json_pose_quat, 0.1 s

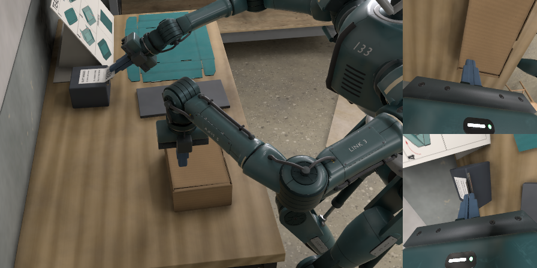R 691 -357 95, 83 -5 -56, -56 1 -83, 0. L 530 108 126, 2 -14 -99, -100 -3 -2, 0. Base. Camera 587 1024 970, -9 -76 -64, -99 12 -2
{"right": {"position": [0.691, -0.357, 0.095], "rotation": [0.315, -0.615, 0.635, -0.346], "gripper": 0.000}, "left": {"position": [0.530, 0.108, 0.126], "rotation": [0.042, 0.716, -0.694, 0.056], "gripper": 0.000}, "base": [0.000, 0.000, 0.000]}

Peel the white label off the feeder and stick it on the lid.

{"right": {"position": [0.687, -0.357, 0.094], "rotation": [0.307, -0.621, 0.635, -0.341]}}
